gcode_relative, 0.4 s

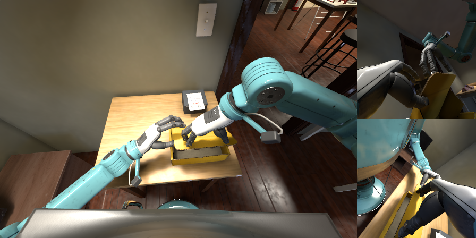R 318 -81 997, -1 -17 -99, 2 99 -17, 96, tips 15 -10 124, 20 103 125, 4 104 125. L 360 2 970, 30 -90 -33, -42 18 -89, 54, tips 16 -12 125, 21 -81 125, 4 -81 125. Base. Camera 135 1 1370, 58 1 -81, 1 -100 0

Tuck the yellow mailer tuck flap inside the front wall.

T1 G91 G1 X-17.7 Y-1.6 Z-28.7
T1 M100 (index) 1.4 0.2 0.2
T2 G91 G1 X0.0 Y0.0 Z0.0 A0.0 B0.0 C0.0 S45.2
T2 M100 (thumb) -1.0 -1.1 -1.0
